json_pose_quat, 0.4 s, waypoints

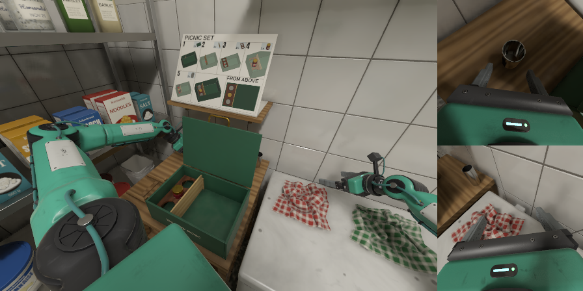R 777 76 124, 34 75 -57, 91 -42 0, 110. L 508 666 77, 54 -34 -77, -53 -85 0, 75. Base. Head 46 34. Camera 117 66 608, 57 59 -57, 72 -70 0
{"right": {"position": [0.777, 0.076, 0.124], "rotation": [0.250, -0.746, -0.479, -0.389], "gripper": 0.110}, "left": {"position": [0.508, 0.666, 0.077], "rotation": [0.096, 0.903, -0.260, 0.327], "gripper": 0.075}, "base": [0.000, 0.000, 0.000], "head": [0.799, 0.601]}

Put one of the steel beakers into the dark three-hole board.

{"left": {"position": [0.551, 0.640, 0.066], "rotation": [0.097, 0.904, -0.261, 0.326]}}
